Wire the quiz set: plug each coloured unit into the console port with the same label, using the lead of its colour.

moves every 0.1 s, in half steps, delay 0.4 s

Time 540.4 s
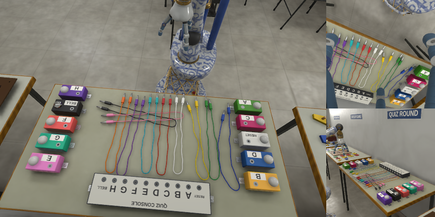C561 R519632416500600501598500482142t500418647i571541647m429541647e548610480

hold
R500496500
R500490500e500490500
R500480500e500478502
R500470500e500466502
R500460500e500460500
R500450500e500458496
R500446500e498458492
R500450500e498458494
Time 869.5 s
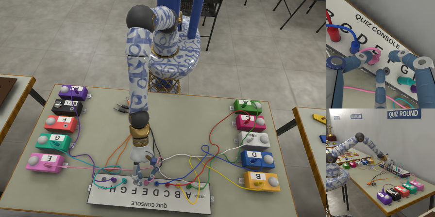C561 R483691277506567426400500492033t500476646i521512647m478513647e483593382

R489474600524514518500
R489484594528518518500
R491490586532518520500
R487496582534516518500
R485500584536516516500
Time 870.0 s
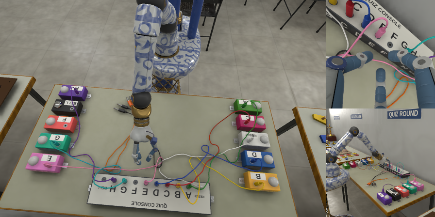C561 R481685298498572431400494496031t500477646i520511646m480512647e492579391

R481500590538510513500
R481500596538502507500
R477502598536494500500
R475504598536486494500
R477510592532478488500
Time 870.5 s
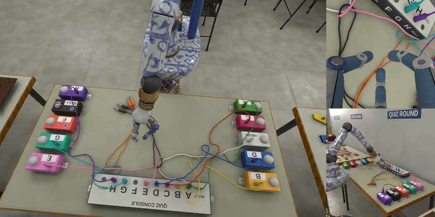C561 R477683321477586455403477506031t500477646i520511646m480512647e506569401

R477516584526472484500
R479524578522470484500e432500527
R481534574522468484500e434508519
R481544576522468486500e442514507
R479552582524470490500e452518497
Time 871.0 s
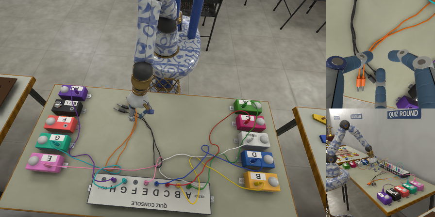C561 R471685346484596479403481488031t500477646i520511646m480512647e496563411

R481554580524476496500e464520486
R485554566522486500500
R491542544516492502500
R496528524
R498514510
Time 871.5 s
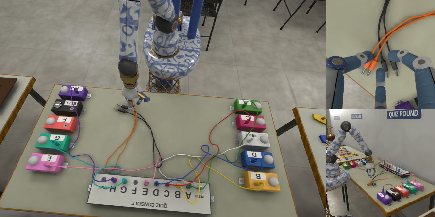C561 R466696368498600497409497460031t500477646i520511646m480512647e480565415

hold
hold
Rt500499500i500501500m499500500
R500500500t500493500i505504500m495503500
R500500504t500490500i508505500m492505500
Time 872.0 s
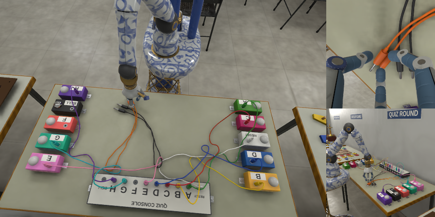C561 R464704376497600505411500455031t500477646i520511646m480512647e477569410

R500502508496502498500t500492500
R498504512494504498500
R498512514494504498500
R498516512494502498500
R498518508
R500518504
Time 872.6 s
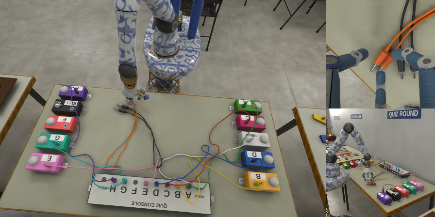C561 R464704377498600504410500456048t500468646i527516647m473516647e477569411

R500514500
R500508500
R504504500
R508502502
R512500506500500498500
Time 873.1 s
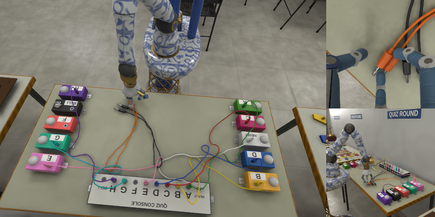C561 R464708380499600501410500457050t500467646i528516647m472517647e474570410

R516502508
R516504508
R512504506t500502500i498498500m503498499
Rt500508500i493495500m505497499
R500502500t500509500i492494500m504497500
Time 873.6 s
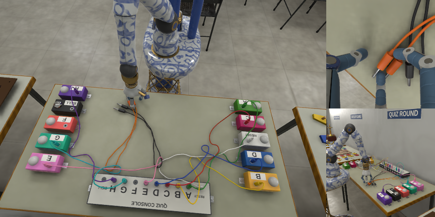C561 R466709380500600500410500457050t500467646i528517646m472517647e474571409

R494502496502500502500t500504500i496497500m504497500
R488502494504500502500t500503500i496497500m503498500
R490502494506500502500m504497500
R492500496508500504500t500504499i495497498m504497498
R496498496508500504500t500510496i488493494m512493495
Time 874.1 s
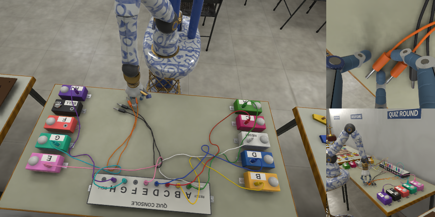C561 R468710381500600501410500457038t500475646i523514647m475515646e475570409

Rt500500501i500500501m501500500
Rt500501500i498499500m502499500
Ri499499500m500500501
Ri499499499m501499500
hold
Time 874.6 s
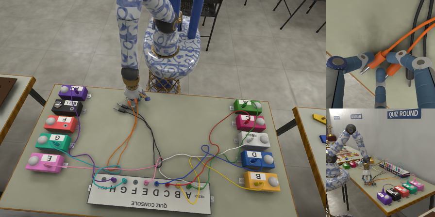C561 R466710380497600506410500457021t500481645i515509644m484509644e477572406

hold
R500500502500506500500i500500501m499501501
R500502504500512500500t500500501i501500501m498501501
R500502506500522500500t500499501i502501501
R500504508500530500500t500501500i499499500m501500500
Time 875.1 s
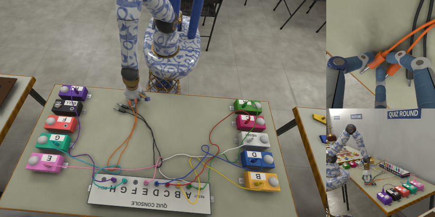C561 R465710380497600506410500457022t500480645i516510645m484509645e477572406

R498504508500530500500t500505498i494496498m505497498
R498504506500524500500t500508496i489494495m510494495
R500502504500514500500t500506498i491495496m507496497
Rt500506498i492495496m506497497
R500500500t500508497i491493495m507496497
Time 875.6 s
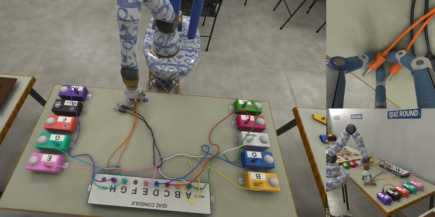C561 R465711381498600507404500473024t500480646i517510646m483510646e477572405

R500500500t500509496i489492494m509495496
Rt500506497i493495496m506497497
Rt500501499i499499499m501500499
Rt500499500i501501500m499501500
Rt500498500i502501500m498501500
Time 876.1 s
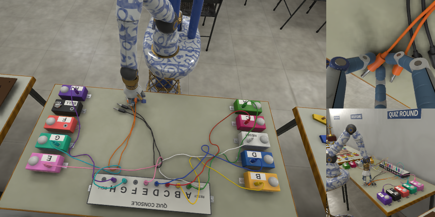C561 R465711382499600507402500482017t500482645i514509645m487507644e478572405

Rm498501500
hold
hold
hold
hold
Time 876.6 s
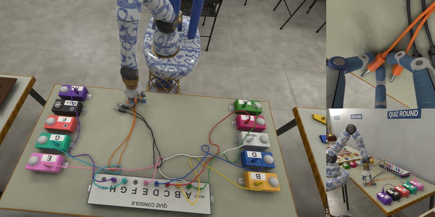C561 R465711382499600507402500482021t500480645i515510645m486508644e478572405

R500498500
R500496500
R500494500
R500492500t500499501i502501501m498501501
Rt500498501i503501501m497502502
Rt500498501i503501501m496502502
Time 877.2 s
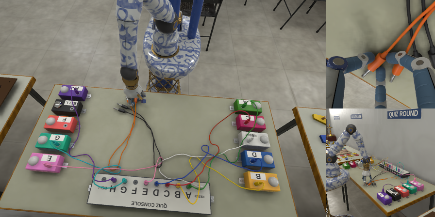C561 R465711382499600507402500482022t500480645i516510645m485509644e478572405

Ri503501501
Rt500499500m498501501
R500500502500502500500
R500502504500506500500t500499500
R500504508500510500500
R500506512500516500500
